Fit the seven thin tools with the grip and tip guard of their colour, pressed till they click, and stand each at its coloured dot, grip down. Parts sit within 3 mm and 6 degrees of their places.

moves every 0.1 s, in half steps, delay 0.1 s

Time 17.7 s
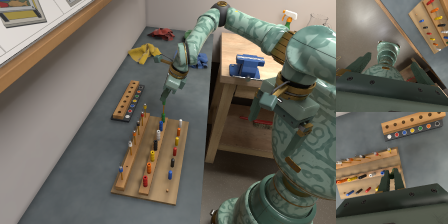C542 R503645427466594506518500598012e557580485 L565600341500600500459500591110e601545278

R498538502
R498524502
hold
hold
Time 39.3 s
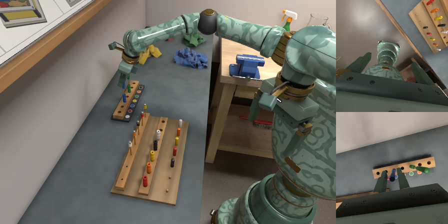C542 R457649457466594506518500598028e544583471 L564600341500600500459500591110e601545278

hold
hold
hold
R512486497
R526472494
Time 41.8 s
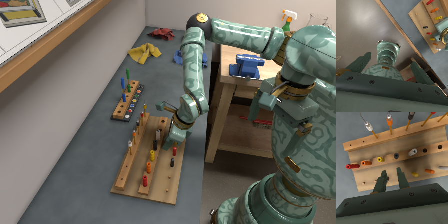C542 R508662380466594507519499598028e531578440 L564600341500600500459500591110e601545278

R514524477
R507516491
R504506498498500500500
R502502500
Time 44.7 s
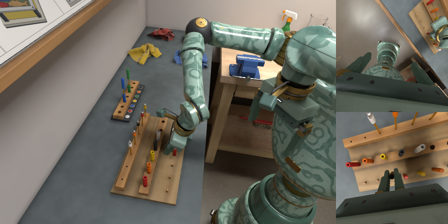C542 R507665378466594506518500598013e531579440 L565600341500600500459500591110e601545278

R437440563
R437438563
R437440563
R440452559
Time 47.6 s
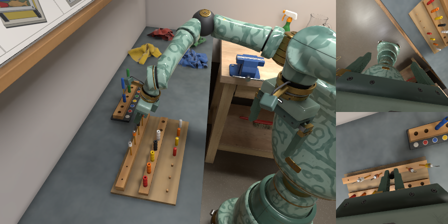C542 R479655406466594506519500598013e537579458 L565600341500600500459500591110e601545278

R506432496
R517434487
R528450474
R543464457
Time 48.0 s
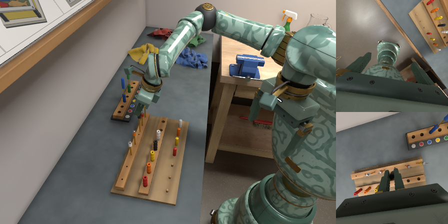C542 R481642404466594506519500598013e538575459 L565600341500600500459500591110e601545278

R556470443e496470478
R556476445e496468474
R550484452
R534498467
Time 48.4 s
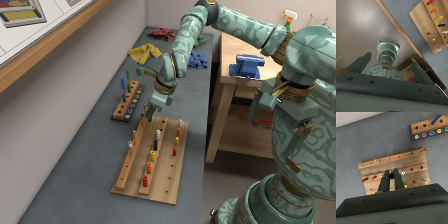C542 R492636393466594506519500598013e537568455 L565600341500600500459500591110e601545278

R517506483
R508508493
R504504498
R502502500
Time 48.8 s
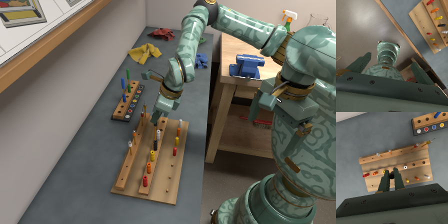C542 R495637389467594507519500598013e537567452 L564600341500600500459500591110e601546278

hold
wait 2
R500502502
R502508502
R502514502
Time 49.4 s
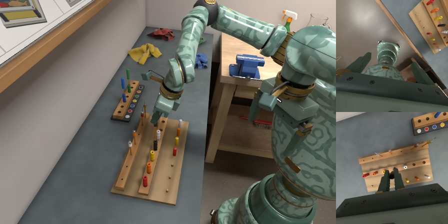C542 R496638389467594506519500598013e537567452 L564600341500600500459500591110e601546278

R500520502
R500530502
R500538500
R500538500
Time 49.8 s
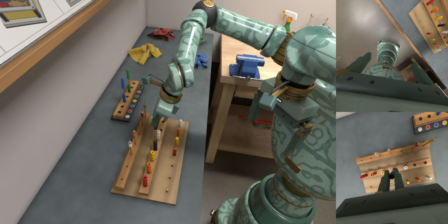C542 R496643390467594507519500598013e536570452 L564600341500600500459500591110e601546278

R502542502
R502540502
R498538502
R498524502
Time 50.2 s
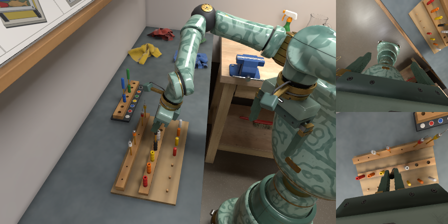C542 R496649390466594506519500598013e535573451 L565600341500600500459500591110e601546278

R502520502
hold
hold
R498502502
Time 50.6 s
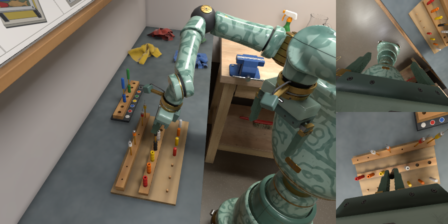C542 R496650389466594506519500598013e535574450 L565600341500600500459499591110e601546278

R500482502
R500446502
R501418508
R502422530
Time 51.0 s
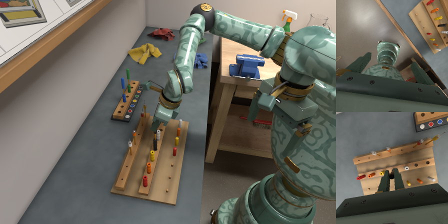C542 R495645390467594506519500598013e536571452 L564600341500600500459500591110e601546278

R498440554
R494468583
R496488601
R496500609e548522578
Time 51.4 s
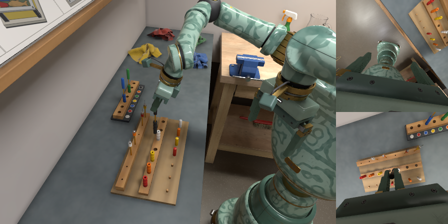C542 R495632398466594506518501598013e542568463 L564600341500600500459499591110e601546278

R496506609502500500500
R492506609
R486508607
R470508599
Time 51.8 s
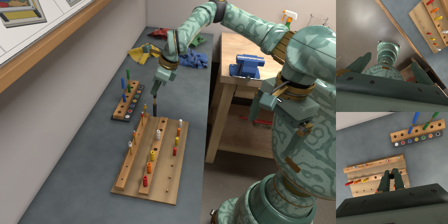C542 R494633422467594506518501598013e553575480 L565600341500600500459499591110e601545278

R449508588
R434506581
R432506578
R442506585
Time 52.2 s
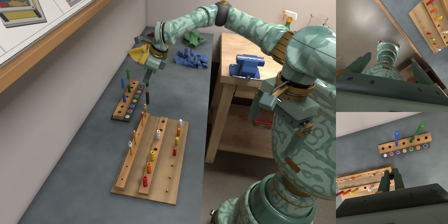C542 R483635445467594506518500598013e558580486 L564600341500600500459500591110e601545278

R457506594
R466508601
R470506601
R472506601e496500498
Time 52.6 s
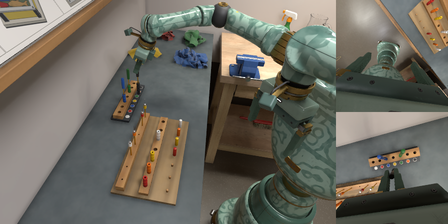C542 R472637465467594506518500598013e559581486 L564600341500600500459500591110e601545278

R472508601e487496491
R473508590e479498484
R476512576e474500480
R484514549
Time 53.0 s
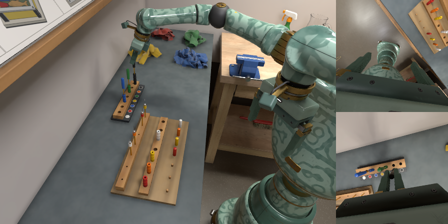C542 R466639487467594506518500598013e556581484 L564600341500600500459500591110e601545278

R492514525
R497510508
R498504500500500500500
R500500498
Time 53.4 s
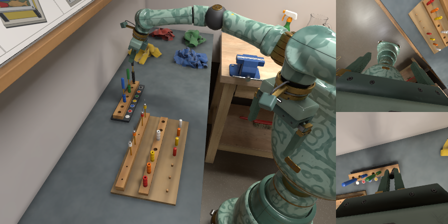C542 R463642495466594506518500598013e553582481 L564600341500600500459500591110e601545278

hold
R502500500
hold
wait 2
R502502500
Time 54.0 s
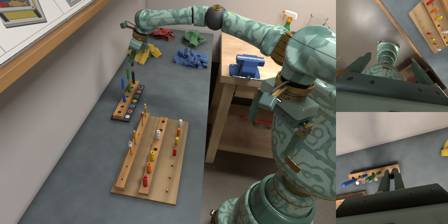C542 R463642495466594506518500598013e553582481 L564600341500600500459500591110e601545278

R502506502
R502512502
R500518500
R500524500
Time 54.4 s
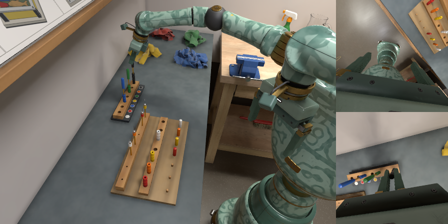C542 R464645495466594506518500598013e553583481 L564600341500600500459500591110e601545278

R502526500
R500516498
hold
hold
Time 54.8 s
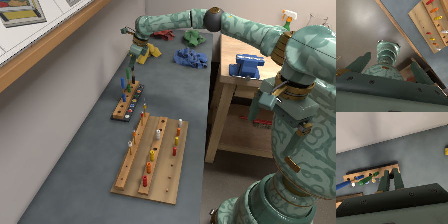C542 R463649495467594506518500598013e552584481 L564600341500600500459500591110e601545278

hold
R502500500500500500515
hold
hold
